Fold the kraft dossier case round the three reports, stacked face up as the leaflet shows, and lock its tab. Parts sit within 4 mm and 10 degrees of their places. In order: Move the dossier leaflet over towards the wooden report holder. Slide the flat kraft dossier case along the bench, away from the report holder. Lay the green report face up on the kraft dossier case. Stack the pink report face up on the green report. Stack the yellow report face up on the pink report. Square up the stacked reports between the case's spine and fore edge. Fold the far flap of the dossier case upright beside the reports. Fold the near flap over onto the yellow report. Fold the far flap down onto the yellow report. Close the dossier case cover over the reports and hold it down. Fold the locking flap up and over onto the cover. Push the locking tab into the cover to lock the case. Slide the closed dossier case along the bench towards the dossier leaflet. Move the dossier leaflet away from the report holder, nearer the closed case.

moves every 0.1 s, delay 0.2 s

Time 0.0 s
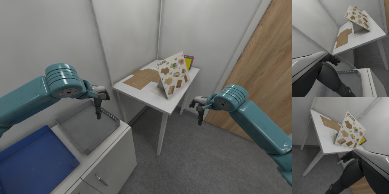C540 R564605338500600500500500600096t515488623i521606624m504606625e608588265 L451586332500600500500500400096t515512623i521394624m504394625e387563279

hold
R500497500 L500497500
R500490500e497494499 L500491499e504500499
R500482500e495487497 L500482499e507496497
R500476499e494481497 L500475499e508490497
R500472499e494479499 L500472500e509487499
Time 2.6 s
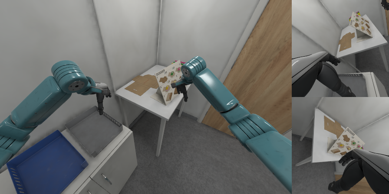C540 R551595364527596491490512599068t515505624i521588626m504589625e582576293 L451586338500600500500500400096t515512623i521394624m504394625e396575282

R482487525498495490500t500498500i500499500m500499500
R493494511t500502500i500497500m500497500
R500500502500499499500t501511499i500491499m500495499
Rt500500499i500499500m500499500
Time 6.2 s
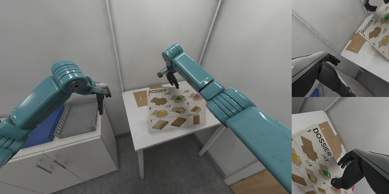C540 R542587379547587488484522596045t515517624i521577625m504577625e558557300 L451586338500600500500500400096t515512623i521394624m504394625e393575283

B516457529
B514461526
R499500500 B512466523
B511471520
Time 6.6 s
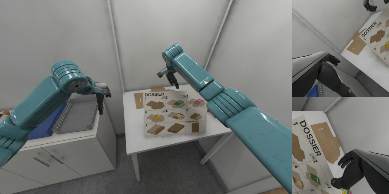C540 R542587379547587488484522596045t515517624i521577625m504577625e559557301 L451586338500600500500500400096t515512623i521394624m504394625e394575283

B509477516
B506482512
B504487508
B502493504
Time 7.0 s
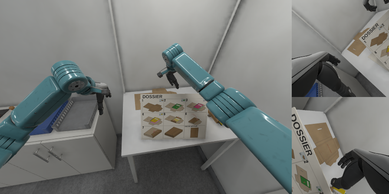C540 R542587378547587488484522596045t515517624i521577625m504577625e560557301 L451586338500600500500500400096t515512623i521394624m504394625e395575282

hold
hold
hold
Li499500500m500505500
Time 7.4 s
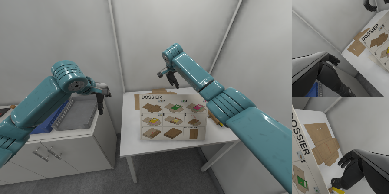C540 R542587379547587488484522596045t515517624i521577625m504577625e561557302 L451586338500600500500500400096t515512623i521394624m504394625e396575282

Li497500500m500529496
Li496500500m501553477
Li496500500m502552460
Li497500500m501530456
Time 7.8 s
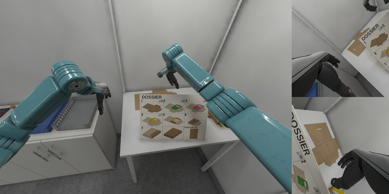C540 R542587379547587488484522596045t515517624i521577625m504577625e561557302 L451586338500600500500500400093t515512623i519394624m504414623e396575282

Lm501510472
Lm501501489
Lm500501497
R500501499t500502500i500498500m500498500
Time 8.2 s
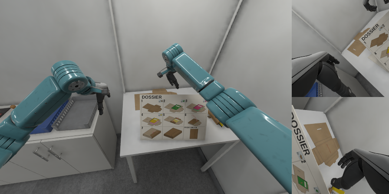C540 R542587379547587488484522596045t515517624i521577625m504577625e561557302 L451586338500600500500500400072t515512623i516395624m506456576e396575282

R500508495t500505500i500495500m500495500
R500516491
R500520489t500504500i500495500m500495500
R500519489t500503500i500495500m500495500
R500517490t500503500m500495500
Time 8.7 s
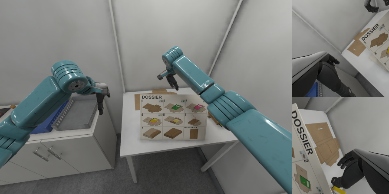C540 R542590377547587489483521596037t515521624i521573625m504573625e563561301 L451586338500600500500500400071t515512623i516396624m506457575e396575282

R500516491t500503500i500495500m500495500
R500516491t500503500i500495500m500495500
R500515491t500503500i500495500m500495500
R500510494499500500500t500504500i500495500m500495500
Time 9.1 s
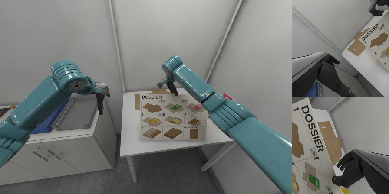C540 R542597373547587489483521596029t515524624i521568625m504568625e566568299 L451586338500600500500500400071t515512623i516396624m506457575e396575282

Rt500504500i500495500m500495500
Rt500504500i500495500m500495500
Rt500504500i500495500m500495500
Rt500504500i500495500m500495500
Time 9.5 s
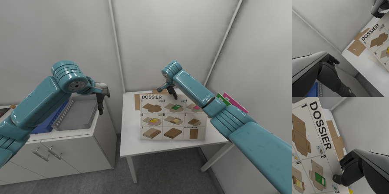C540 R542602370547587488483522596018t515528624i521561625m504561625e567571298 L451586338500600500500500400071t515512623i516396624m506457575e396575282

Rt500499500i500495500m500495500
Ri500494500m500495500
Rt500504499i500498499m500499499
Rt501518495i499491495m500496497
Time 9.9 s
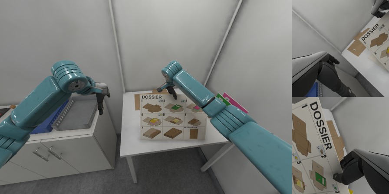C540 R542602370547587488484522596009t515531624i521555626m504554625e567571298 L451586338500600500500500400071t515512623i516396624m506457575e396575282

Rt503530488i498484491m500492495
R500498500t505536482i498479488m501489494
R500495500t504533483
R500491500i495479488m500489494
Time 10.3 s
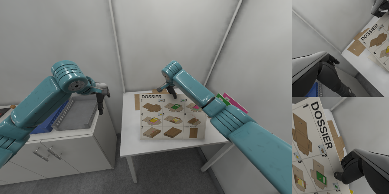C540 R542602370547587488484522596000t515537623i522550624m504551624e567571298 L451586338500600500500500400071t515512623i516396624m506457575e396575282

R500489501t503531484i497478487
R500486501t504531484i497477487
R500483500
R499481500
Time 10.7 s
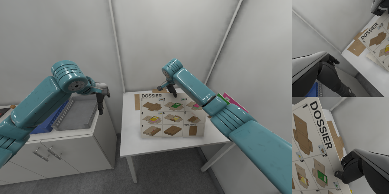C540 R542599370547587488484522596000t515539623i521550624m502550624e567570298 L451586338500600500500500400071t515512623i516396624m506457575e396575282

R499479500
R500478500
R500479499
R499483500
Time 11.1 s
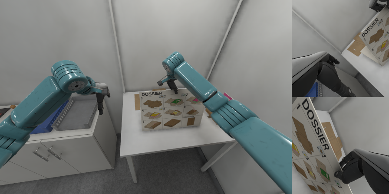C540 R542592370547587488483522596000t515538623i521549624m502549623e567566300 L451586338500600500500500400071t515512623i516396624m506457575e396575282

R499488500
R500492500
R500495500
hold
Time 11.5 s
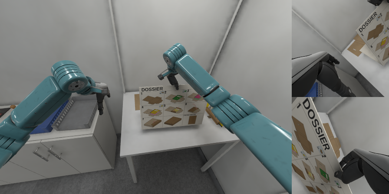C540 R542585370547587488483522596000t515537623i521549624m502549623e566562301 L451586338500600500500500400071t515512623i516396624m506457575e396575282

hold
B501499500
B505497502
B514492506
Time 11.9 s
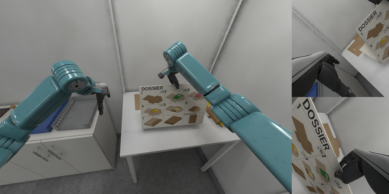C540 R542584370547587488483522596000t515537623i521549624m502549623e566562301 L451586338500600500500500400071t515512623i516396624m506457575e396575282

B525486511
B535480515
B544476517
B550473520
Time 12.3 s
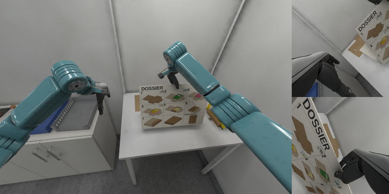C540 R542583370547587488483522596000t515537623i521549624m502549623e567562304 L451586338500600500500500400071t515512623i516396624m506457575e397575284

B554471522
B556470523
B556470522
B553471521
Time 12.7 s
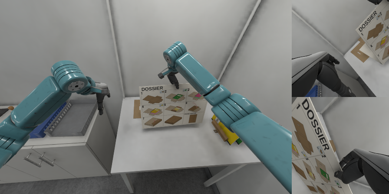C540 R542584370547587488484522596000t515538623i521549624m502549623e566562301 L451586338500600500500500400071t515512623i516396624m506457575e396575282

B547474520
Rt503533483 B540478517
B532483513
B522488509
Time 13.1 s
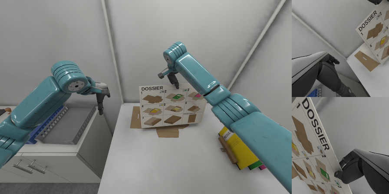C540 R542584370547587488484522596000t515538623i521549624m502549623e566562303 L451586338500600500500500400071t515512623i516396624m506457575e396575283

B510494504
hold
hold
hold
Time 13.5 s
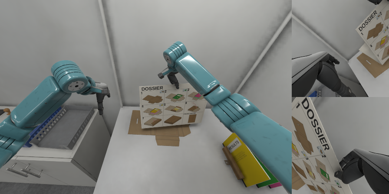C540 R542584370547587488484523596000t515538623i521549624m502549623e566562300 L451586338500600500500500400071t515512623i516396624m506457575e395575281

hold
hold
hold
hold
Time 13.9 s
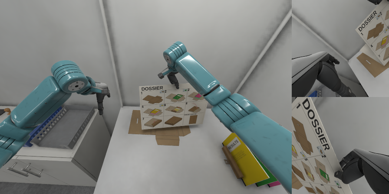C540 R542584370547587488483522596000t515538623i521549624m502549623e566562301 L451586338500600500500500400071t515512623i516396624m506457575e396575282

Ri498477487
hold
hold
R506499499e508497500 L514514504500504500500t500497501i500504501
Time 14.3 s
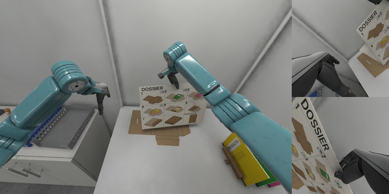C540 R542584370547587488484522596000t515537623i521549624m502549623e566562301 L451586338500600500500500400071t515512623i516396624m506457575e396575282

R513499497e516497499 L529527508500509500500t500491501i500510501
R524499496500501500500e522500497 L537534510500511500500t500489501i500512500
R532499495e526503494 L536534511501511500500t500488500i500509498
R540499493500501500500 L535534511501511500500t500495500i500502500
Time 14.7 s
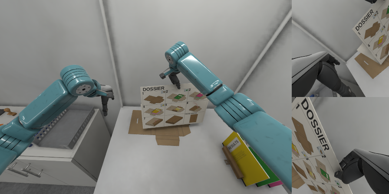C540 R544584370547587488484522596000t515537623i520549624m502549623e570561301 L454590339500600500496500400068t515511624i516400625m506457575e399577283

R545499492500502500500 L535534510501511499500t500496499i500501499
R550499492 L536534510500510499500t500496500i500504499m500500499
R552499492499502500500 L535534510500510500500t500492501i500508499m500500497
R553498491499502500500 L535533511501511500500t498499500i500499500m501500500
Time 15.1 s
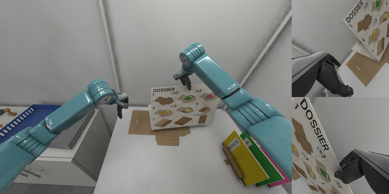C540 R560584367547587487485522597000t515537623i520549624m502549623e582564297 L471606345500600500478500403050t516498624i516410625m506457575e407584285

R553498491 L535533510501511499500t498501499m500500501
R552498491500502500500 L535533510501511499500
R552499491 L535534510501511500500t500502499
R549499492500502500500 L535534511501511500500t501501500
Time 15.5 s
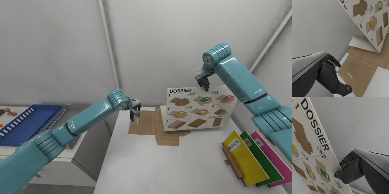C540 R580584364547587486487522597000t515537623i520549624m502549623e596565291 L484619349500600500465500406044t515494624i516413624m506457574e418588286

R546499492 L535534511500510499500
R542499493500501499500 L534533510500510499500t501500500
R539498494500501499500 L532533509501510500500
R533498495500501500500 L525532507501508500500
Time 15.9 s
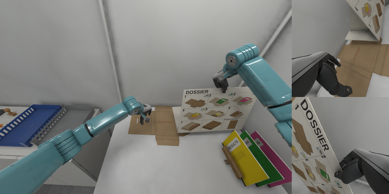C540 R603584360546588485490522597000t515537623i520549624m502549623e606565283 L501635354500600500449500414048t514496624i516411624m506457574e431590288

R527499495500501500500t502533483i499477486m503490495 L516531506501505499500
R519499496 L507528503500502499500
R512499497 L502524501
R507499499 L500516500
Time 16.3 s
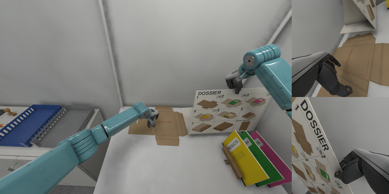C540 R618583358546587484491522597000t514537623i520549624m502549623e612563278 L512649357500600501439501420047t515496623i516411624m506457574e444590288

Re503496499 L500509500
hold
hold
hold
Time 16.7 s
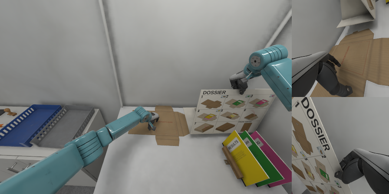C540 R621583357546587484491522597000t514537623i520549624m502549624e614563277 L512656357501600501439501421047t515496623i516411624m506457574e448591287

hold
L499508499e500497502
L498516498e502496502
L498517499e504497501
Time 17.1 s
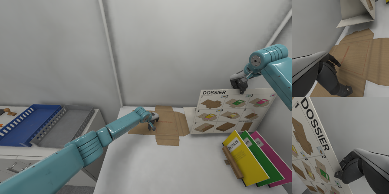C540 R621583357546587484491522597000t514537623i520549624m502549623e614562277 L512656357501600501439501421047t515496623i516411624m506457574e448591287

L499511499e504499500
L496506497t497500500e496501499
L492506494t497499500
L487506491
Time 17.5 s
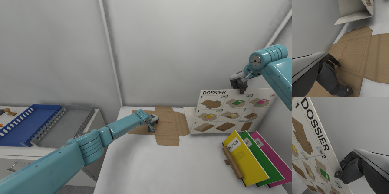C540 R621583357546587484491522597000t514537623i520549624m502549623e614562277 L512661357501600501439501421048t515496623i516411624m506457574e450590288

L482506488501499500500
L478506485t498504500
L477506483500499500500
Rm503489494 L476506483t499505500
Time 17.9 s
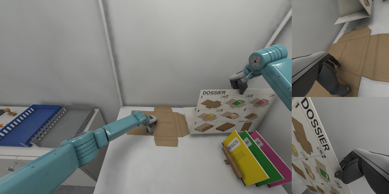C540 R621583357546587484491522597000t514537623i520549624m502549623e614562277 L508661354501600501439501420044t514492623i516411624m506457574e442592287

L476506483500498500500t499506500
Rm502490494 L476506483
R499500500m501492496 L476506482t499506499
R499508500m499495497 L477506483500499500500t500506499
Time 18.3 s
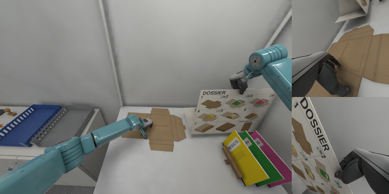C540 R621583357546587484491522597000t514537623i520549624m504549624e614562277 L500661348501600501441501419045t513493623i516411624m506457574e430596283

R499516500m498497499 L477506483t501505499
R500518500m500493496 L477506483501498500500t502505499
R500516500t504532483m500491495 L476506483t503503500i499501500
R499512501 L476505482500499501500
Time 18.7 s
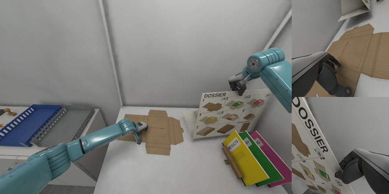C540 R621587357546587484491522597000t513538623i520548624m505551624e614564276 L492661341501600500442501419049t513497622i516410624m506457574e420598279

R499509502 L476506483500499501500e476500487
R499507507t505532483m501489494 L477506483500498500500t498503500
R499506514 L477506483t497501500
R499506521 L476506483500499500500t497500500
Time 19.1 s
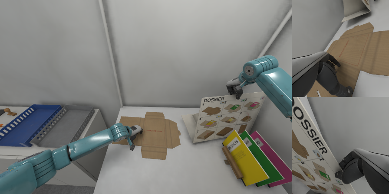C540 R621592357546587484491522597000t513538623i520548623m504551624e614566275 L484661335500600501443501418049t516497622i515410624m506457574e411598274

R499507526t506532483m502488493 L476505483t500498501i501503500
R499508529500500500500 L478504484499498501500t501497501i501505500
R499510529 L481504486
R500512527 L485505488
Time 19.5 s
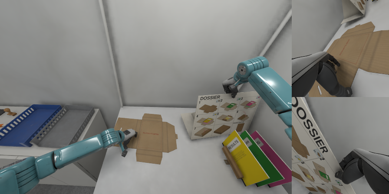C540 R621595365546587484492522597000t513538623i520548623m503550624e609565281 L475661328501600502445502417050t514497623i515408624m506457574e402597267

R500512523 L488504491i500503500
R500509516 L492500494t499503500
R501507510 L495494497
L495482500499500501500i500502501
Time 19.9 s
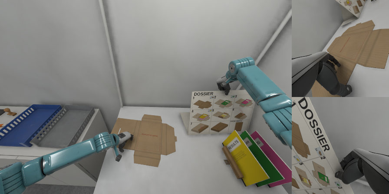C540 R621599375546587484492522597000t513538623i520548624m503550624e598561291 L470661324501600501446502416045t515493623i515410624m506457574e397596263

L491471504498500501500t501500500i500499501
L482472507497500502500i500498500
L476478508495500503500
L481487506496501503500
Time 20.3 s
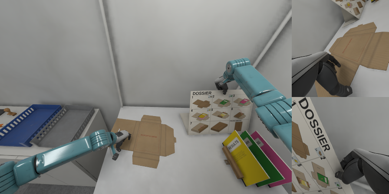C540 R621601379546587484492522597000t513538623i520548624m503550624e594559293 L467656323500600500446500416047t514496623i515413624m506457574e393593264

L490494504498501502500
L497498501499500501500
Rt507532483m503487492
hold
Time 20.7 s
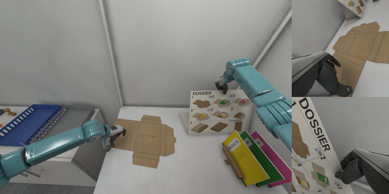C540 R621601379546587484492522597000t513538623i520548624m503551624e594559293 L459648326497600495445494416047t515495623i515411624m506457574e389587266

hold
Rt503517493i499488494m502493496 L516504509500503500500
Rt499500500i500499500m501500500 L532507517500505499500e526507521
Rt500499500i499501500m500501500 L540508521501506499500e533508525
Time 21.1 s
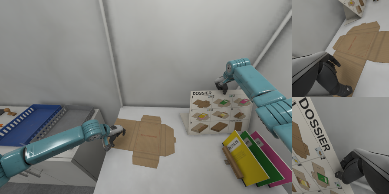C540 R621601379546587484492522597000t513538623i520548624m502550624e594559293 L459648326496600494446493416047t515495623i515411624m506457574e389587266

Rt499499500i496502500m499502500 L540508521502506499500
Rt500499499i498502499m499502499 L539508520501507499500
Rt500498500i499502500m499502500 L539508520501507499500
Rt501491500i500512500m499512500 L537509519501506499500
